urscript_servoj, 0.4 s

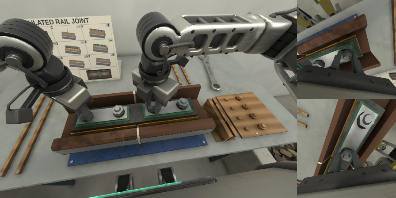R joints 90 27 -85 123 -88 94 147, 312 -52 150, 0 0 -100, -77 -63 0, 30. L joints 98 51 -94 133 -84 88 -134, 312 158 150, 0 0 -100, 58 81 0, 30. Torso joints 385. Base. Head -8 53. Camera 114 -10 450, 60 -8 -79, -14 -99 0
servoj([1.5668, 0.4711, -1.4920, 2.1525, -1.5323, 1.6396, 2.5675]) # right
rq_move(185) # right
servoj([1.7190, 0.8832, -1.6479, 2.3187, -1.4741, 1.5378, -2.3320]) # left
rq_move(185) # left
set_torso([0.385])
set_base([0.000, 0.000, 0.0000])
set_head([-0.1399, 0.9188])

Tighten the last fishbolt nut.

servoj([1.5658, 0.4713, -1.4943, 2.1527, -1.5344, 1.6378, 2.5934]) # right
rq_move(157) # right
servoj([1.7186, 0.8831, -1.6469, 2.3186, -1.4740, 1.5385, -2.3580]) # left
rq_move(157) # left
